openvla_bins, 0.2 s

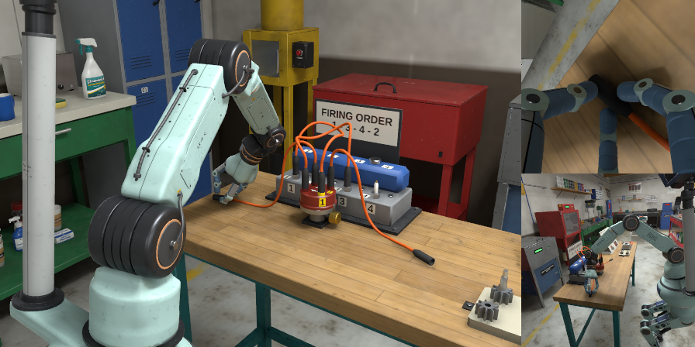R -106 60 1439, -50 68 53, 75 65 -13, 22, tips 0 -20 145, 16 9 144, -16 9 144. Base. Camera 1392, -2 -93 -36

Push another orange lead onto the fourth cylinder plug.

127 129 129 128 128 128 53 128 124 130 133 130 131 123 131 131 128 128 128
